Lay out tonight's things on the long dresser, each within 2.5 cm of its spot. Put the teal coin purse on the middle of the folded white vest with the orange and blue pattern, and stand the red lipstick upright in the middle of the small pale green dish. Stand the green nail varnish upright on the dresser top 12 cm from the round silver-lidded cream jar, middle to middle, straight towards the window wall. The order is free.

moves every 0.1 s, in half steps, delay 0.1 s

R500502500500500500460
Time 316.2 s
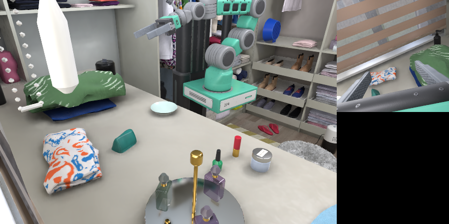C528 R475540489419529448449510585110e608520574

R506506493502496499460
R513512485502490499460
R525522472503480497460
R537530460505472496460
R546534450507466495467
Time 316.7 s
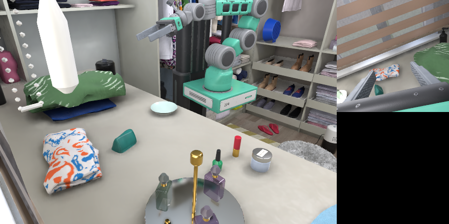C528 R479543484426532441440509580079e611520570

R550538445508462494500
R553540442508458494500
R555542441508458494500
R555542441508458494500
R557542440509458496500
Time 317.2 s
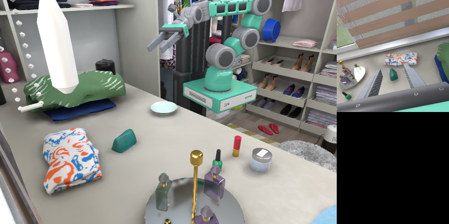C528 R490551472446538425421508560055e609517561

R559544439509458496500
R560544441509458496500
R560546441510458498500
R561546441511458500500
R562548438511460500500
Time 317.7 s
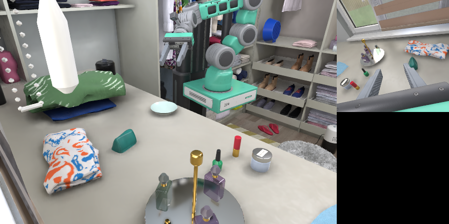C528 R504561458475546415405506531055e597511558

R565548439511460500500
R565550439513460499500
R567550438513460501500
R568550435512460502500
R570554435512462503500
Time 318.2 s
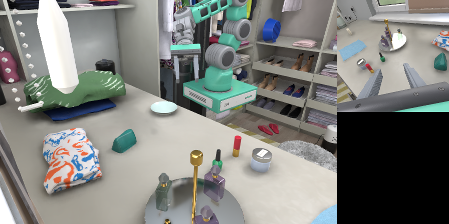C528 R520572443503555417400504499055e581506556

R571556432512462503500
R574558429513462505500
R575560426511462506500
R575560426512464508500
R570560430509468507500
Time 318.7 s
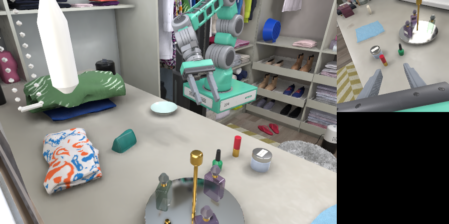C528 R537585427526564427405502468055e564505545

R563558433509474507500
R548548444506482504500
R534538457503490503500
R517524475
hold
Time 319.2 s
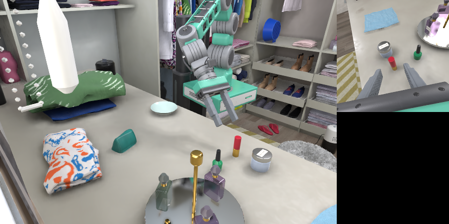C528 R549597413535570437412501452055e556509530

hold
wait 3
R500504500
hold
hold
hold
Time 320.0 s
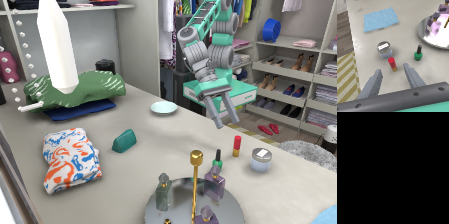C528 R550597412535569437412501453055e555509528

R507514491501500502500
R514528477
R523544462
R526550454498500501500
R526552454
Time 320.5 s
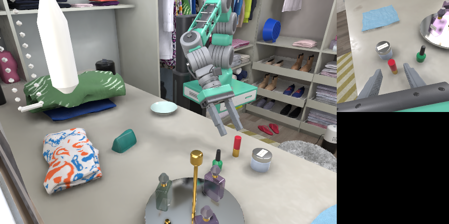C528 R553603408534570437412500452055e555511525

R525550457498500501460
R517542464498500501460
R515532474500500500460
R509518485
R504508494500502500460
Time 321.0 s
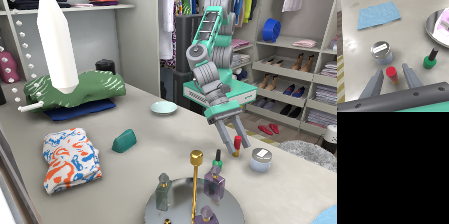C528 R558613399534570437412500452040e553517514

R499502498498502501460
hold
hold
hold
hold
R499482503
